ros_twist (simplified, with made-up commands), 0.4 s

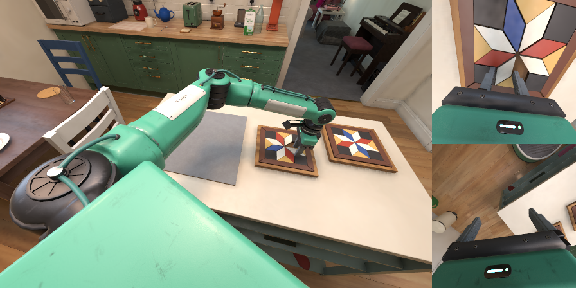R 458 -461 308, 0 0 -100, 0 100 0, 110. L 674 33 37, 0 1 -100, 91 42 0, 40. Base. Head 38 49. Camera 117 45 584, 51 40 -76, 61 -79 0

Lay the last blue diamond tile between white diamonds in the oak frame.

right_twist: {linear: {x: 0.000, y: 0.000, z: 0.000}, angular: {x: 0.00, y: 0.00, z: 0.00}}
right_gripper: {position: 0.110}
left_twist: {linear: {x: 0.000, y: 0.005, z: 0.030}, angular: {x: -0.01, y: -0.01, z: 0.00}}
left_gripper: {position: 0.044}
cmd_vel: {linear: {x: 0.000, y: 0.000}, angular: {z: 0.000}}
head: {pan: 0.00, tilt: 0.00}
